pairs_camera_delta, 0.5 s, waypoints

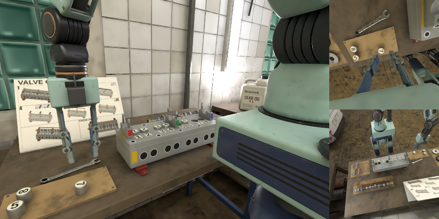R -205 103 416, -1 96 26, 85 -13 52, 40. Base. Camera 1159, 2 -96 -27

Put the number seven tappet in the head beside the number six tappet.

position x=-11 y=+72 z=+10 rotation rx=+0.0 ry=+3.6 rz=+1.7 | base forward=+0 left=+0 turn_left=+0.0
